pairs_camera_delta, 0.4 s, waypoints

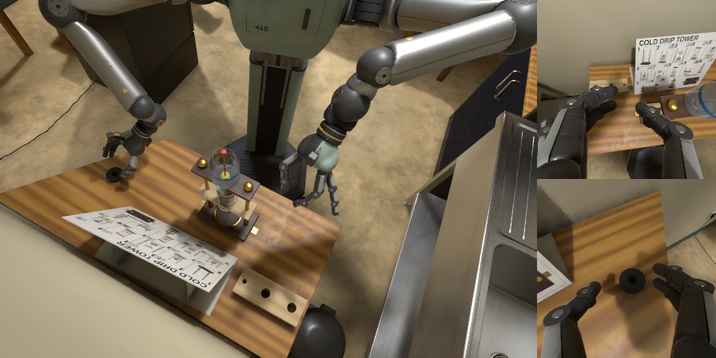R -517 -52 1054, -67 64 38, -56 -77 30, 74, tips 0 -47 145, 23 45 146, 0 45 146, -23 103 129. L 59 31 711, -46 79 40, -80 -57 22, 26, tips 0 22 145, 23 -21 147, 0 -22 147, -23 -102 129. Base. Camera 1039, 9 -46 -89

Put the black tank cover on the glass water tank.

R: position x=-13 y=+4 z=+24 rotation rx=-0.4 ry=+0.7 rz=+0.0 grip=+1 thumb thumb_x=+0 thumb_y=+0 thumb_z=+0 index index_x=+0 index_y=+0 index_z=+0 middle middle_x=+0 middle_y=+0 middle_z=+0 ring ring_x=+0 ring_y=-1 ring_z=+0 | L: position x=+0 y=+1 z=+1 grip=-1 thumb thumb_x=+0 thumb_y=+1 thumb_z=+0 index index_x=+0 index_y=+1 index_z=+0 middle middle_x=+0 middle_y=+0 middle_z=+0 ring ring_x=+0 ring_y=+0 ring_z=+0 | base forward=+0 left=+0 turn_left=+0.0
